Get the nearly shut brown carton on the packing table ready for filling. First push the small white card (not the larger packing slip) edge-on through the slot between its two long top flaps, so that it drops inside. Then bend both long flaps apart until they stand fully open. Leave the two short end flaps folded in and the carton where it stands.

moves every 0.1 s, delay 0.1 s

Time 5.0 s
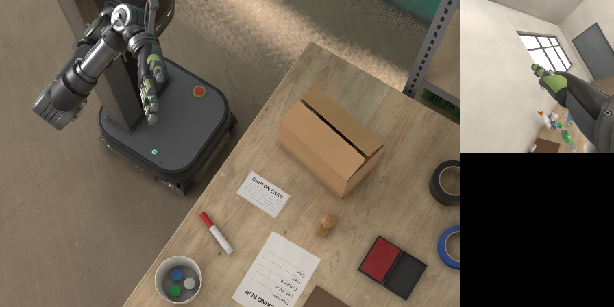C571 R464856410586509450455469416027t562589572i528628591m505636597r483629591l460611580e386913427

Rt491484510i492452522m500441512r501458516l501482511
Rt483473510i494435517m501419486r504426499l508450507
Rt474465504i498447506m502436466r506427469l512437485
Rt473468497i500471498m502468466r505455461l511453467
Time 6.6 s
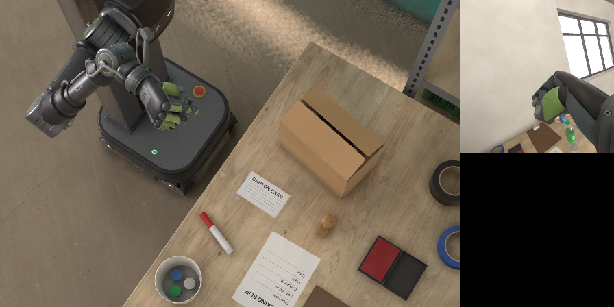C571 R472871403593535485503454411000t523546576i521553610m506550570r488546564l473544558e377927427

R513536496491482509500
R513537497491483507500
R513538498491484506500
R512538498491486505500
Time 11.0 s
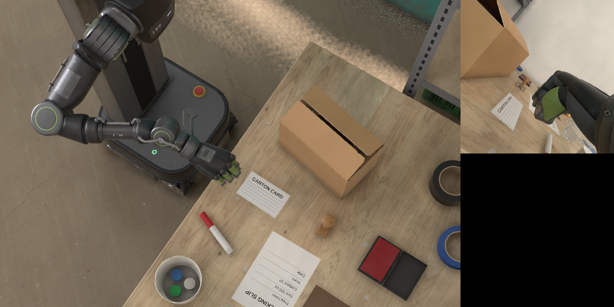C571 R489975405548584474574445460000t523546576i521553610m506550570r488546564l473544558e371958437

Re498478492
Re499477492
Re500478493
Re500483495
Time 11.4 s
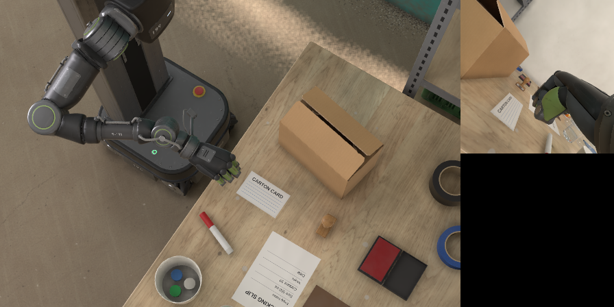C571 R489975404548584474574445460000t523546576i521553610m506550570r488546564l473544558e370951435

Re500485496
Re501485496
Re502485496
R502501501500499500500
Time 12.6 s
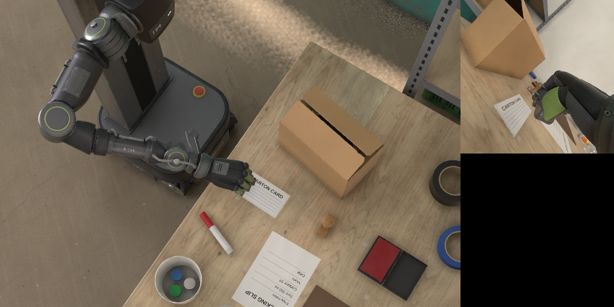C571 R498984401549586482585449487000t523546576i521553610m506550570r488546564l473544558e382934425

R518514489495484503500e551462492
R518514488495484503500e555470496
R518515491495484504500
R517515494496484504500
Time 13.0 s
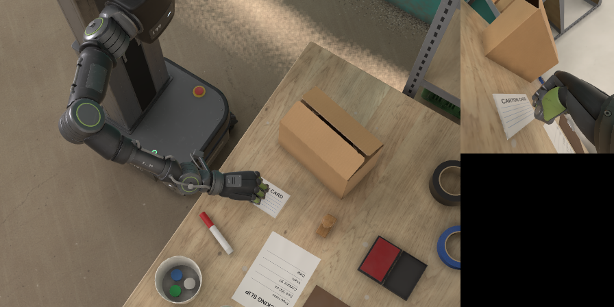C571 R506990396549587488587452510000t523546576i521553610m506550570r488546564l473544558e401921421

R514511496497487503500
R510508498498491502500
hold
hold
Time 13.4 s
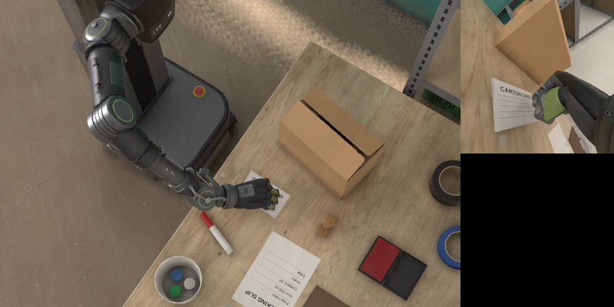C571 R511995394546588493586458529000t523546576i521553610m506550570r488546564l473544558e418921421

hold
hold
hold
hold
R499498501
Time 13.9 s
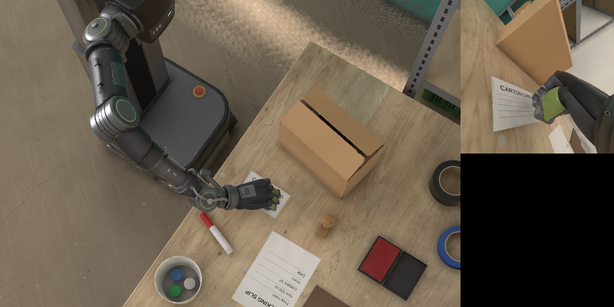C571 R512996394546588493586458529000t523546576i521553610m506550570r488546564l473544558e418921421

hold
R499499501
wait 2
R500500501
R500502501
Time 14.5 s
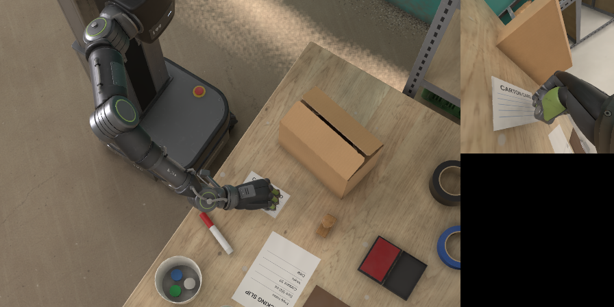C571 R511996394546588493586458529000t523546576i521553610m506550570r488546564l473544558e418921421

R500504501
R500505501
R500505501
R500505502
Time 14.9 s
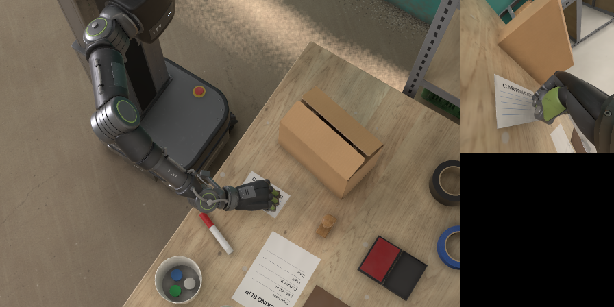C571 R512997393546588493586458529000t523546576i521553610m506550570r488546564l473544558e419922421

R500505502
R500505501
R500505501
R499499501i500499500
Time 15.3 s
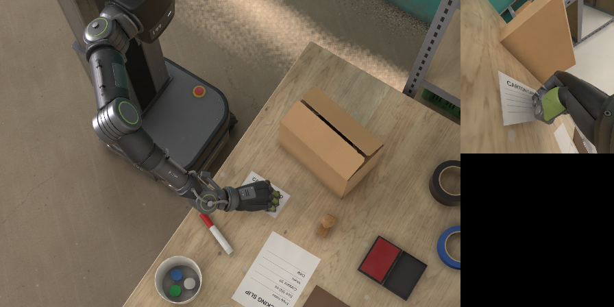C571 R512999394546588493586457529000t523546576i521553610m506550570r488546564l473544558e419924421

hold
hold
hold
hold
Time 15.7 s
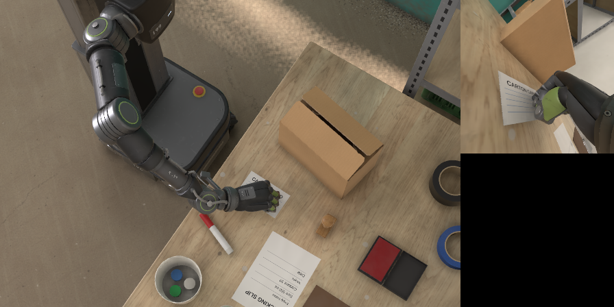C571 R512999393546588493586458529000t523546576i521553610m506550570r488546564l473544558e419923421

hold
R500500501
R498501502
R489501503
R478501504
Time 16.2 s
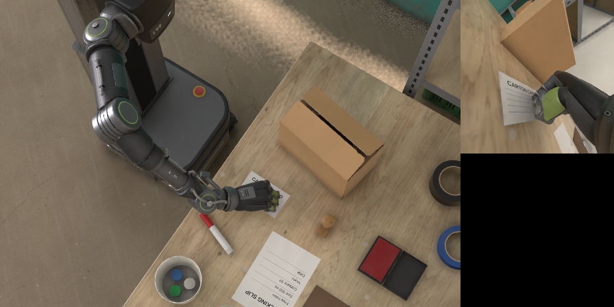C571 R511999394546588493586457529000t523546576i521553610m506550570r488546564l473544558e419923421

R467501506
R460501508
R457501509i500498499
R457501509
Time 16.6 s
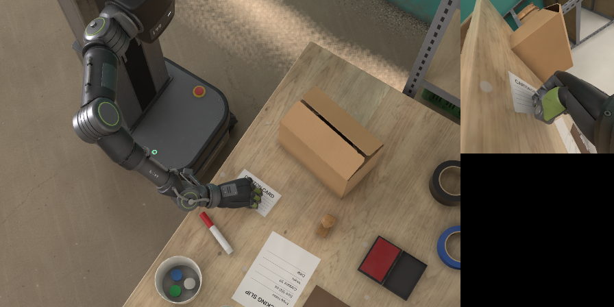C571 R498999396547588493586457529000t523546576i521554610m506550570r488546564l473544558e408921420

R458501509
R461501509500499500500e472491507
R468501508e484487507
R475499506i500501500e493485506
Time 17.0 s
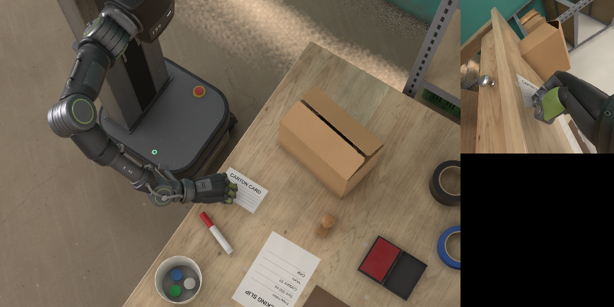C571 R482999399547588493585457530000t523545576i521552610m506550570r488546564l473544558e394918423

R485491503e500481506
R494479502e504476508
R498464503e510463514
R497458504e515457520
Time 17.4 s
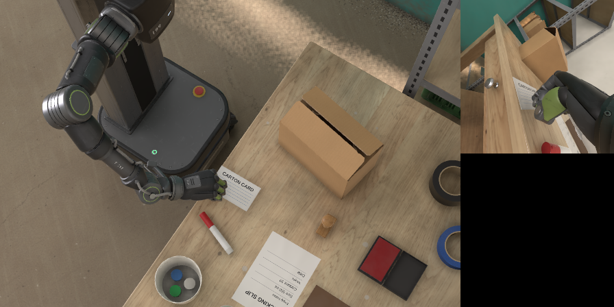C571 R476994400547588493585457530000t523545576i521552610m506550570r488546564l473544558e393911425

R497470503e513469516
R499488502
hold
hold
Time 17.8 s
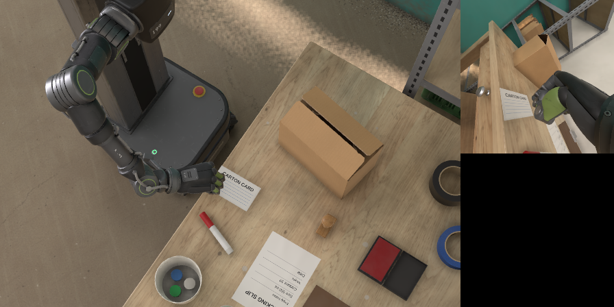C571 R476984401547588493585457530000t523545576i521552610m506550570r488546564l473544558e397899431

hold
hold
R501499502
hold
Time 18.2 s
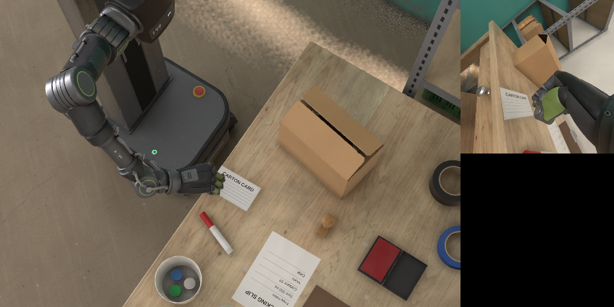C571 R476984401547588493585457530000t523545576i521552610m506550570r488546564l473544558e397899431

hold
hold
R511507499
R521515498
R527520496
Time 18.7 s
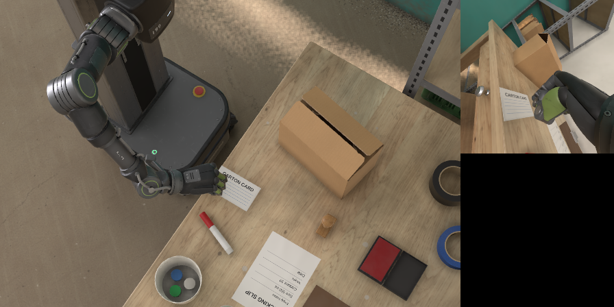C571 R478986401547588493585457530000t523545576i521552610m506550570r488546564l473544558e398900430

R527520495
R527519495
R525517497
R516511499
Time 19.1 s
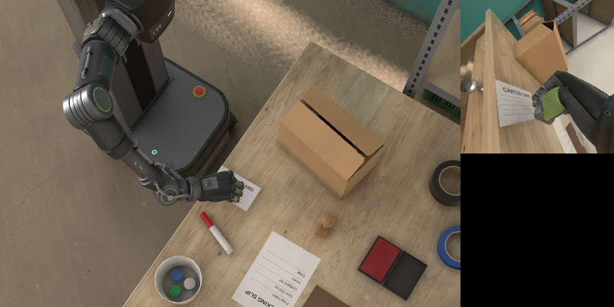C571 R489995398546588493585457530000t523545576i521552610m506550570r488546564l473544558e405908425

hold
R501499500
hold
R500499501
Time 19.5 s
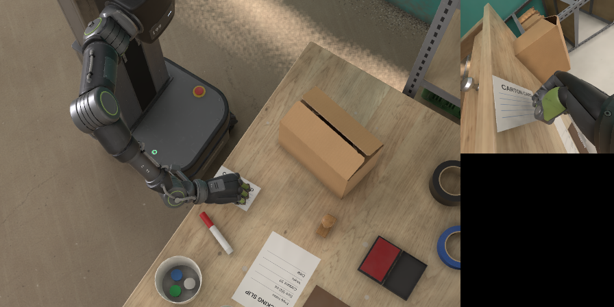C571 R492997398547588493585457530000t523545576i521552610m506550570r488546564l473544558e409912423

hold
hold
R499499501
hold
hold
R500499501
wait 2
R500500501
R500502501
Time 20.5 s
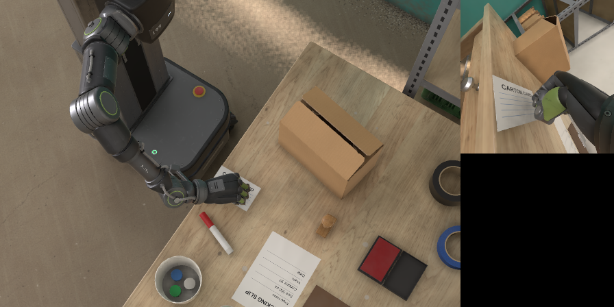C571 R492997398547588493585457530000t523545576i521552610m506550570r488546564l473544558e409911423

R500504501
R500505501e498505498
R500505501e498505498
R500505501e499505498
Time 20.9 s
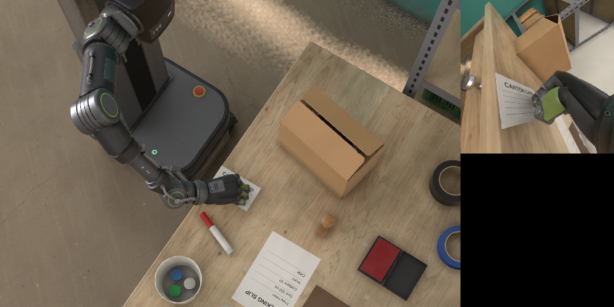C571 R492998398547588493585457530000t523545576i521552610m506550570r488546564l473544558e409913423

R500505501
R500506501
R500499501i500502501
hold
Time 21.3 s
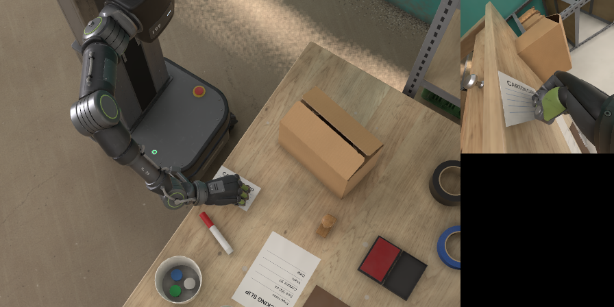C571 R492999398547588493585457530000t523545576i521552610m506550570r488546564l473544558e409914422

hold
hold
Ri500499500
hold
R500500501
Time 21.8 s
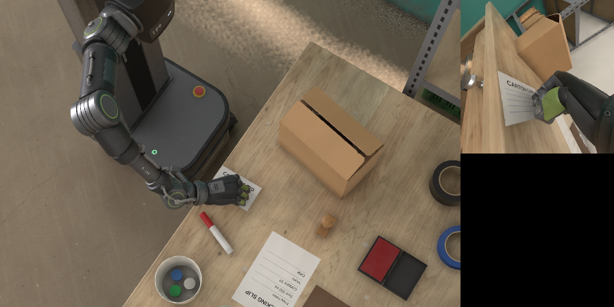C571 R492999398547588493585457530000t523546576i521554610m506550570r488546564l473544558e409914422

R500502501i500498499
R498503501
R494503501
R489503502i500496499
R484503503
R482503504
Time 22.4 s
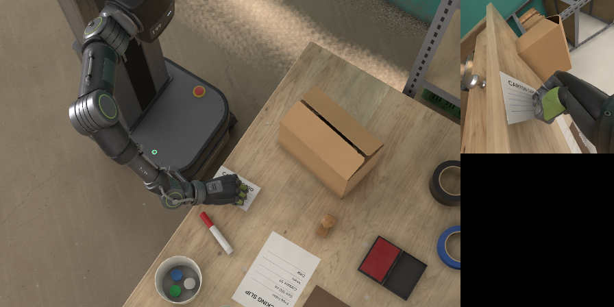C571 R490999398547588493585457530000t523546576i520556611m506550570r488546564l473544558e407914422

R481502504
R481502504
R482503503i500495498
R483503503
